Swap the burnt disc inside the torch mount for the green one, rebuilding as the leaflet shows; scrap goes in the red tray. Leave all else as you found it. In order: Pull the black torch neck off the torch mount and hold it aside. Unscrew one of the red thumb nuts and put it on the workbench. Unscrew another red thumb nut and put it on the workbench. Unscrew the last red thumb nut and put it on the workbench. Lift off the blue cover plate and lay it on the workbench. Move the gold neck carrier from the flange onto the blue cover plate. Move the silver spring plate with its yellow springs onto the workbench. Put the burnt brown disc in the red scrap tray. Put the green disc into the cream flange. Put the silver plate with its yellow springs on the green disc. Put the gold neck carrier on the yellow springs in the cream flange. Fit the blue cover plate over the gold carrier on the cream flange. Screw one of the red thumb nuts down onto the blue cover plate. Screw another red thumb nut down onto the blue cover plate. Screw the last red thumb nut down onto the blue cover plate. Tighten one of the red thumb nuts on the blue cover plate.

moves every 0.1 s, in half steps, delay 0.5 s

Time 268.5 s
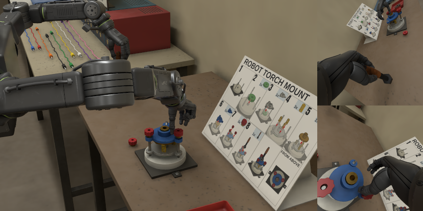C527 R513647503500600500550500587046t518508605i520566606m505567606r492534556l482533550e475575419 L460629600500600500410500543015t512476605i518447606m503449605r490455602l477454592e366590614

R489498472t498493501
R478500476t500491501
R471500486t501492500e494486488
R466500495t503491500
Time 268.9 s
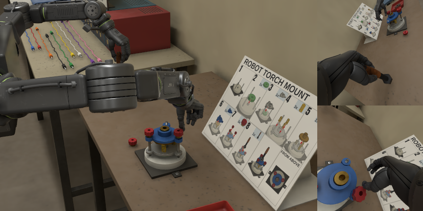C527 R519647503500600500550500587032t514522604i520566606m505567606r492534556l482533550e476577419 L460630600500600500410500543015t512476605i518447606m503449605r490455602l477454592e366590614

R467498508t506493500
R471498519t508496501
R483498527t508500501
R495498531t506504501
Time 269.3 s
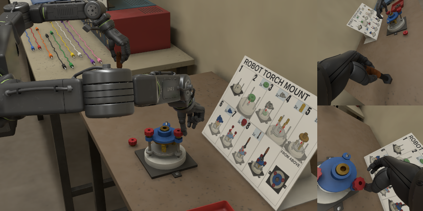C527 R518647498500600500550500587036t509518604i520566606m505567606r492534556l482533550e474577415 L460630600500600500410500543015t512476605i518447606m503449605r490455602l477454592e366590614

R508500526t503507500
R517500520t501509500
R526498509t498509500
R530498500t495509500
